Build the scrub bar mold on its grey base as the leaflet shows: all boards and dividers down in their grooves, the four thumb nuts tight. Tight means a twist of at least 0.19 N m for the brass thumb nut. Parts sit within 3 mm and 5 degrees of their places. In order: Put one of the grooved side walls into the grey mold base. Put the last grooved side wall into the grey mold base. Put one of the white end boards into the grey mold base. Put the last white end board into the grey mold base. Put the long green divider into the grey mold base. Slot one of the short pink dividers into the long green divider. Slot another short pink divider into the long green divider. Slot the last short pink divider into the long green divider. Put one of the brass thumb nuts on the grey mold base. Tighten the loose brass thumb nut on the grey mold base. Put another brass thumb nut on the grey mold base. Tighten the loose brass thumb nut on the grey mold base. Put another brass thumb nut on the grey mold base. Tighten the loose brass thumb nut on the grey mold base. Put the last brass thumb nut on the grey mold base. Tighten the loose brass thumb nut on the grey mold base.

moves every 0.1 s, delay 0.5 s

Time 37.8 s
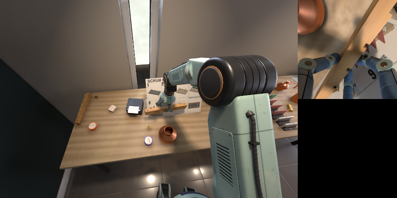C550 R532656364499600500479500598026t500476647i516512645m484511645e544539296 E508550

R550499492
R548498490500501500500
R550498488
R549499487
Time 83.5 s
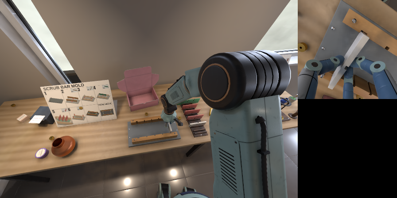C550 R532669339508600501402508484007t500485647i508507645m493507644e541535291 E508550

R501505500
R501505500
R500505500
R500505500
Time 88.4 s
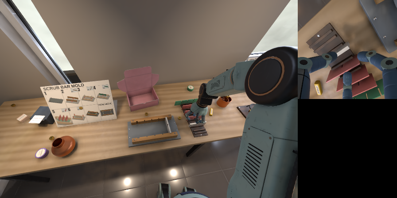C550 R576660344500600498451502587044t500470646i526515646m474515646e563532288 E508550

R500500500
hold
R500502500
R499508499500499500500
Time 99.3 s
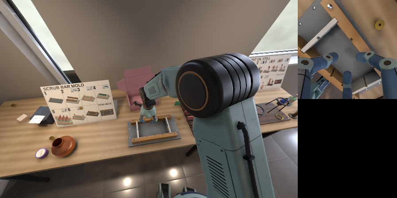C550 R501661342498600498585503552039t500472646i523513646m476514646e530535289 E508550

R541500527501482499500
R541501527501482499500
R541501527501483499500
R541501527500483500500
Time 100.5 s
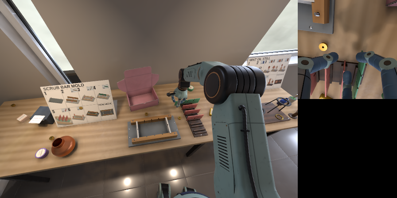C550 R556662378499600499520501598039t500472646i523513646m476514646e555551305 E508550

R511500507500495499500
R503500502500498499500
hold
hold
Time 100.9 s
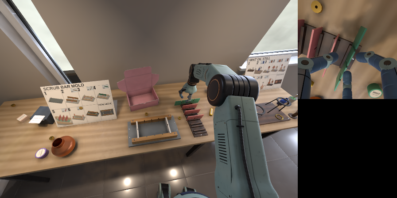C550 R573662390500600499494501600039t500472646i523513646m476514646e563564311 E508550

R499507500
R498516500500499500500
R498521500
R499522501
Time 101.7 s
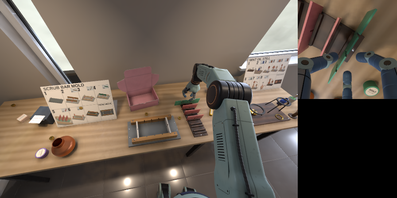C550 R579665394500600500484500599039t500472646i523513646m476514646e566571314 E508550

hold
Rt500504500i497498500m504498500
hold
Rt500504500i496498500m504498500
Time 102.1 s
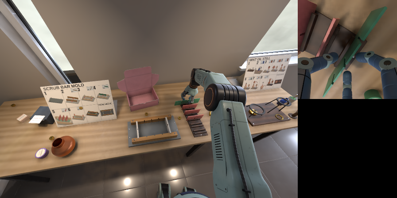C550 R579674394500600500484500599039t500472646i523513646m476514646e566576315 E508550

Rt500504500i496498500m504498500
Rt500504500m504498500
Rt500504500i496498500m504498500
Rt500504500i496498500m504498500
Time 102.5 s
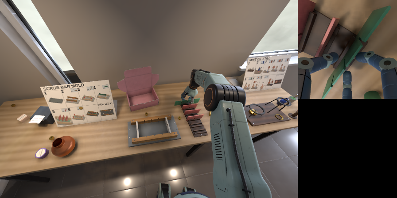C550 R579675394500600500483500599037t500473646i523513646m477513646e566576315 E508550

Rt500504500i496498500m504498500
Rt500504500i496498500m504498500
Rt500504500i496498500m504498500
Rt500504500i496498500m504497500
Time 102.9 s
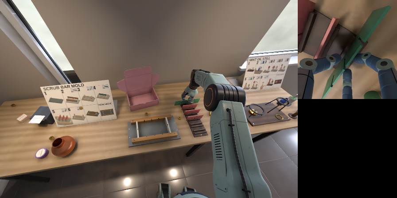C550 R579675394500600500483500599027t500479646i518511646m482511646e566576315 E508550

Rt500504500i496497500m504497500
Rt500504500i496497500m504497500
Rt500504500i496497500m505497500
Rt500499500i495497500m500500499
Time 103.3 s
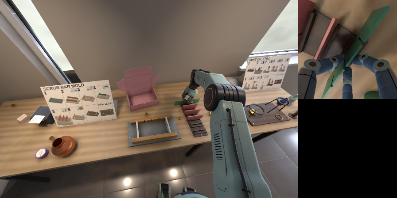C550 R579675394500600500483500599017t500484646i514508646m486508646e566576315 E508550

Ri495497499m500500499
Rt500503498i498498498m504498498
Rt500508498i494496496m508495497
Rt500508497i494496495m509495496
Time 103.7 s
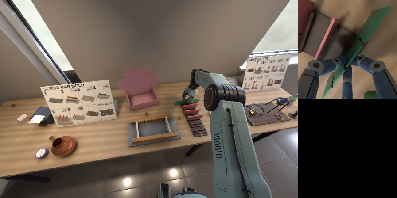C550 R579675394500600500483500599007t500488647i510506647m490506647e566576315 E508550

Rm507495496
Ri493495496
Ri494495496
hold
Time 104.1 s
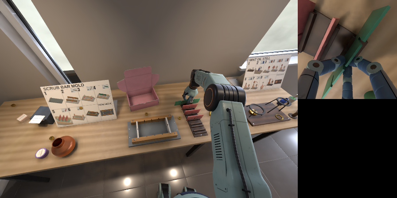C550 R579675394500600500483500599005t500487647i507505647m492505646e566576315 E508550

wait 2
R500489500
R500476500
R499463499
R495458495
R482465485
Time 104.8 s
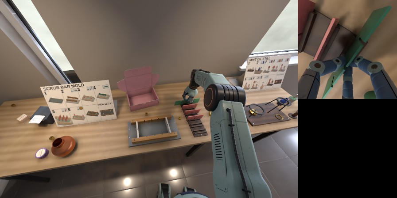C550 R579675394500600500483500599002t500489647i507505646m494505646e566576315 E508550

R469479475
R462489470499499500500
R461496468
R460500467
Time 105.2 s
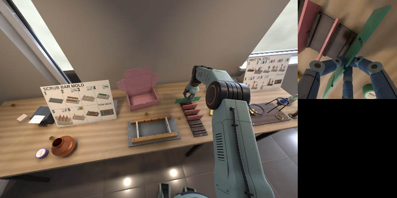C550 R579665394500600501483499599002t500489647i507505646m494505646e566570313 E508550

R461500468500499500500
R460500468
R460500468
R460500468
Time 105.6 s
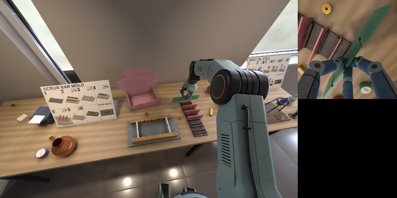C550 R567655385500600501483499598002t500489647i507505646m494505646e560553306 E508550

R461499468
R461500468499499500500
R461500468
R460500468
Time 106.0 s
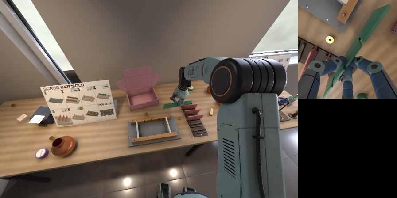C550 R549655370501600501482499598002t500489647i507505646m494505646e552541298 E508550

R460500468
R462502469
R464505471500499501500
R473512479
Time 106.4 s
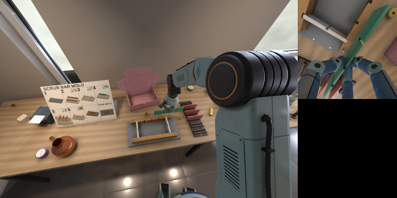C550 R532655356501600501481499598002t500489647i507505646m494505646e544534291 E508550

R486516488
R495512495
R499504499
hold
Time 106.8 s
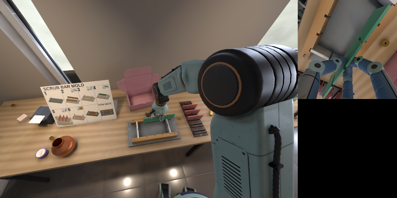C550 R515655342501600501481500598002t500489647i507505646m494505646e537529285 E508550

hold
R500500500499500499500
R501502501498502497500
R501504502497504495500
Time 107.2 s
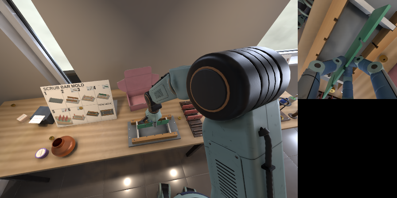C550 R507660335501600501480499598002t500489647i507505646m494505646e532530285 E508550

R501504502497504496500
R500504501
R500504500
R500503499
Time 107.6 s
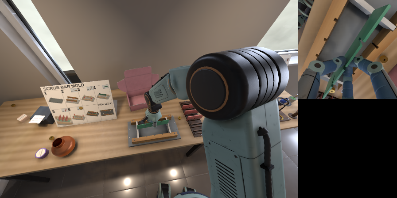C550 R507660335501600500480500598002t500489647i507505646m494505646e532531285 E508550

R499502500
R498501500
R498502500500500501500
R500504500500500502500
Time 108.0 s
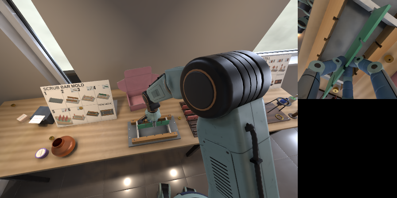C550 R507662336506600496485504599002t500489647i507505646m494505646e531533287 E508550

R501505500499500502500
R501505500
R501506500
R501506500
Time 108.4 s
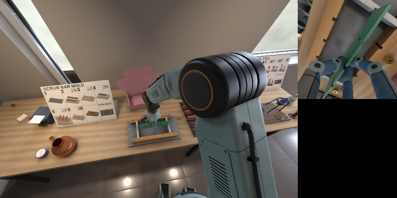C550 R507663336506600496485504599002t500489647i507505646m494505646e530534288 E508550

R501505500
R500505500
R500505500
R500505500
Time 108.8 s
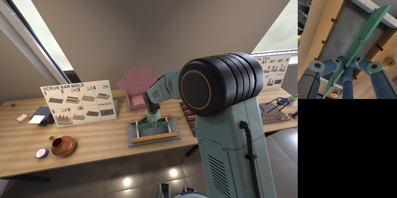C550 R507665336503600496485505599002t500489647i507505646m494505646e530535289 E508550

R500505500
R500505500
R500505500
R500505500
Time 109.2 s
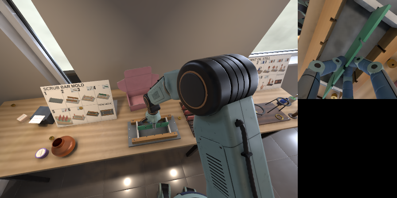C550 R507668336503600496485505599002t500489647i507505646m494505646e530536290 E508550

R500505500
R500505500
R500505500
R500505500
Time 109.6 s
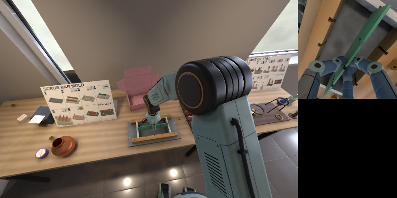C550 R507670336504600496485505599002t500489647i507505646m494505646e529538291 E508550

R500504500
R500499500
R500499500
hold
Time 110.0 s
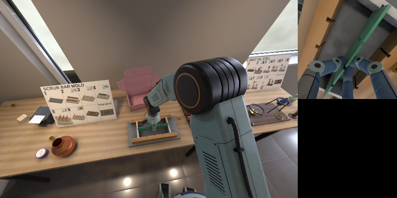C550 R507672336504600496485505599002t500489647i507505646m494505646e529539293 E508550

hold
hold
hold
Rt500504498i497498498m503497498
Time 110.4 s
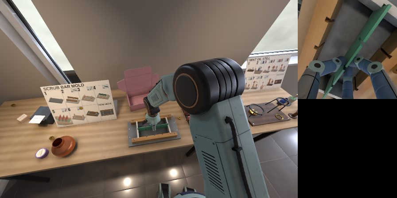C550 R507673336503600496485505599002t500489647i507504646m494505646e529539293 E508550

Rt500501500i499500500m501500500
Rt500498500i502501500m498501500
Rt500496500i503502500m496502500
Rt500491500i509504500m491504500
Rt500487499i512506500m487506500
Rt500491500
Rt500496500
Ri503502500
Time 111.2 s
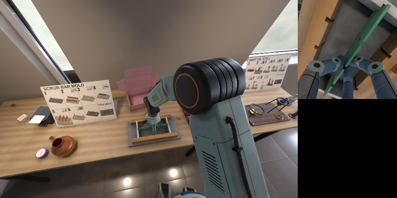C550 R507673336503600496485505599005t500487647i508506646m493506646e529539293 E508550

hold
Rm499500501
hold
hold
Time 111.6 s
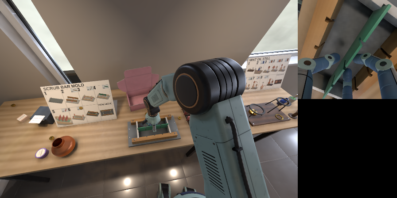C550 R507673336504600496485505599029t500475647i519511646m481511646e529539293 E508550

R500490499
R502479500t500497500i504502501m497502500
R510472502
R521472505501500501500
R534483509i501500500
R544494512
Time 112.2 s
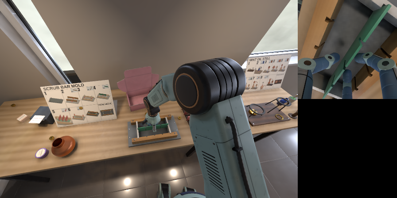C550 R507672336504600496485505599033t500475647i521512646m479512647e529539293 E508550

R549500513500500500500
R548501512501500500500
R548501512501500500500
R548500512
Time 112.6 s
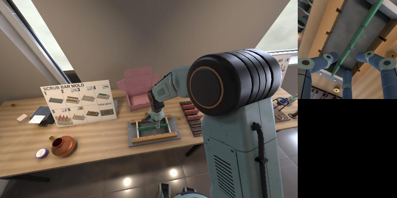C550 R513661338502600497484503599039t500472647i524514647m476514647e534533288 E508550

R549500513501500500500
R548501512
R548501512
R548500512501500500500
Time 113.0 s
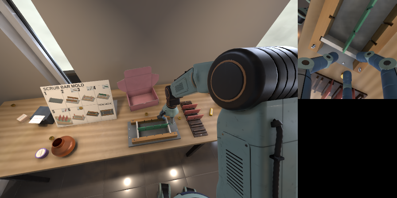C550 R535661343502600498484503599039t500472647i524514647m476514647e544531288 E508550

R549500513
R549501513501501500500
R548501513
R546500511501500500500
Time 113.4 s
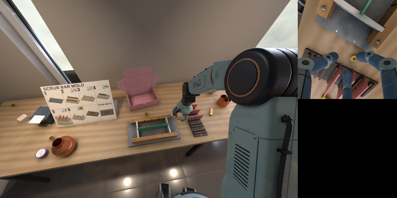C550 R556661348501600498484502599039t500472647i524514647m476514647e554533290 E508550

R538500509
R525500506
R513500504
hold
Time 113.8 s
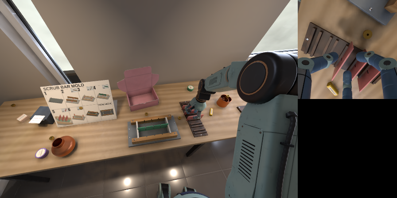C550 R578661354500600499485500599039t500472647i524514647m476514647e564536293 E508550

R500500500
hold
R500501501
R500508501
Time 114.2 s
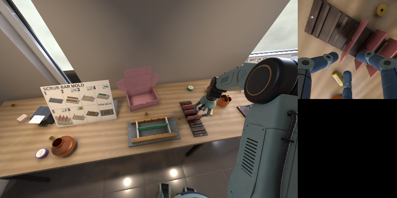C550 R592661358500600500485500599039t500472647i524514647m476514647e572540295 E508550

R501515501500499500500
R501520501
R501521501
R500520501
R500517501
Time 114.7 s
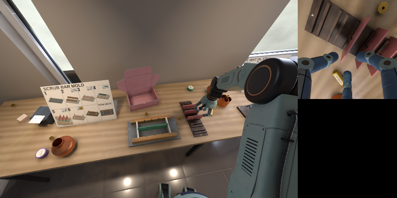C550 R593661358500600500485500599039t500472647i524514647m476514647e572541295 E508550

R500509500
hold
hold
Rt500506500i495497500m505497500
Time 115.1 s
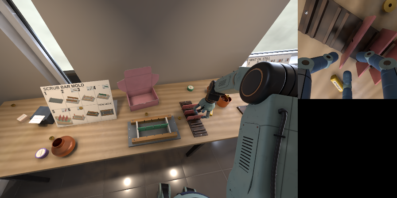C550 R593669358500600500484500599039t500472647i524514647m476514647e573545299 E508550

hold
Rt500506500i495497500m505497500
Rt500506500i495497500m505497500
Rt500506500i495497500m505497500
